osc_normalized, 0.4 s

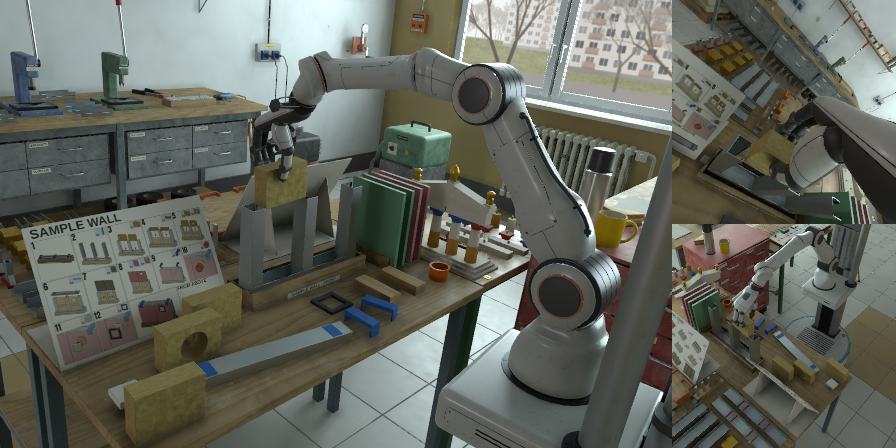R 828 -58 346, 1 -9 -100, 100 -10 2, 41, tips 21 34 176, 33 96 178, 9 96 178, -14 61 79, -31 59 72. Base. Camera -141 936 759, 56 -74 -36, -77 -63 9

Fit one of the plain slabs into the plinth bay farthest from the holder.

[0.000, -0.003, -0.065, 0.078, -0.009, 0.000, 0.61, 0.000, 0.000, 0.000, 0.000, 0.000, 0.000, 0.000, 0.000, 0.000, 0.000, 0.000, 0.000, 0.000, 0.000, 0.000, 0.000, 0.000, 0.000]
